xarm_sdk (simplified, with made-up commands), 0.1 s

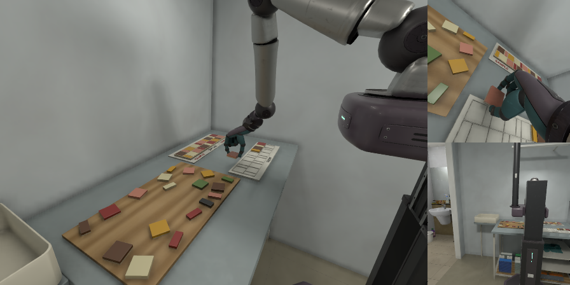R 495 -181 878, 0 0 -100, 100 -10 0, 27, tips 15 17 124, 15 73 125, 7 45 63, -10 42 56, -22 42 51. Base. Camera 211 548 1212, 44 -83 -35, -88 -48 2
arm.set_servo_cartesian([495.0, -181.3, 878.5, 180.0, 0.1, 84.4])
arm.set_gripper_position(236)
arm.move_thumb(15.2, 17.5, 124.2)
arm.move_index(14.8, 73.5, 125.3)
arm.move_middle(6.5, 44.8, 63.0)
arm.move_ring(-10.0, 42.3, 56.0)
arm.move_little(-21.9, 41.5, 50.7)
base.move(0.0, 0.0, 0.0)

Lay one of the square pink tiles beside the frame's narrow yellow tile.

arm.set_servo_cartesian([481.2, -248.0, 873.9, 180.1, 0.1, 86.4])
arm.set_gripper_position(100)
arm.move_thumb(16.1, 29.9, 122.3)
arm.move_index(16.1, 61.4, 123.2)
arm.move_middle(6.5, 44.8, 62.9)
arm.move_ring(-10.4, 41.8, 56.5)
arm.move_little(-21.5, 41.5, 50.6)
base.move(0.1, -0.1, 0.0)
